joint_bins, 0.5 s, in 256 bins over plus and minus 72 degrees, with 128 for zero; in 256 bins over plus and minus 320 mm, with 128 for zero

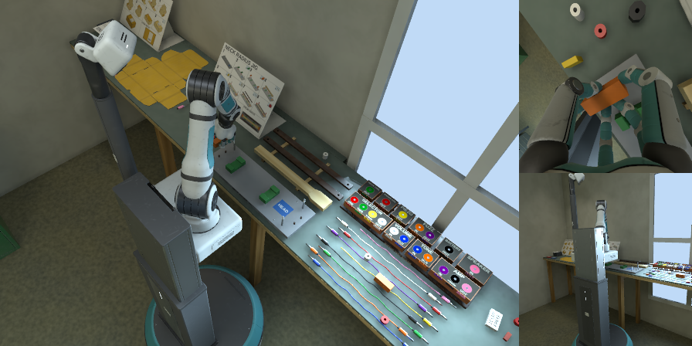R joints -35 24 122 32 27 98, 420 330 114, 1 30 -95, 0 -95 -30, 23, tips 0 -22 147, 41 -13 146, 10 15 147, -10 15 147, -40 -12 146. Torso joints 754. Base. Camera -333 -663 1446, 44 44 -78, 73 -68 3

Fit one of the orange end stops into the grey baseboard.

130 139 128 142 120 111 14 128 128 128 128 128 128 128 128 128 128 128 128 128 128 128 128 128 128 128
